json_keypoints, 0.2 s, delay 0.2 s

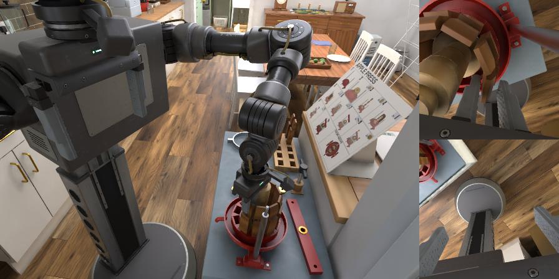R 342 -183 1316, 0 0 -100, 0 -100 0, 110. L 475 89 947, 0 0 -100, -21 -98 0, 22. Base. Camera 607 -345 1502, -42 68 -60, 85 53 1
{"right": {"points": [341.6, -183.4, 1435.7, 341.8, -118.1, 1315.9, 341.7, -248.1, 1315.6]}, "left": {"points": [475.1, 89.0, 1067.5, 471.0, 68.0, 947.5, 479.6, 109.0, 947.4]}, "base": [0.0, 0.0, 0.000]}

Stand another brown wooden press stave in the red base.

{"right": {"points": [340.9, -183.3, 1436.0, 341.1, -118.0, 1316.1, 341.1, -248.0, 1315.8]}, "left": {"points": [475.6, 122.6, 1148.8, 471.7, 101.6, 1028.8, 480.3, 142.6, 1028.7]}}
